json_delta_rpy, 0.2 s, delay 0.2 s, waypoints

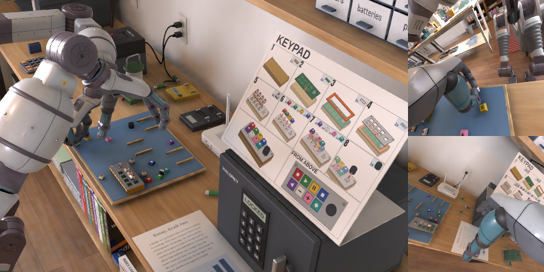R 498 -546 340, 0 0 -100, 100 0 0, 119, tips 21 -14 152, 30 130 154, 6 130 155. L 421 -128 35, 0 0 -100, 85 53 0, 0, tips 24 -49 133, 28 -68 135, 9 -55 80. Camera 243 -1536 1018, 34 75 -57, 92 -40 1

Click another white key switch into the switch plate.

{"right": {"position": {"x": 0.1, "y": -0.1, "z": 0.0}}, "left": {"position": {"x": 15.6, "y": -38.9, "z": 15.2}, "thumb": {"thumb_x": 0.8, "thumb_y": -4.7, "thumb_z": -2.1}, "index": {"index_x": 0.7, "index_y": 4.0, "index_z": -2.2}, "middle": {"middle_x": 0.0, "middle_y": -0.7, "middle_z": -0.6}}}
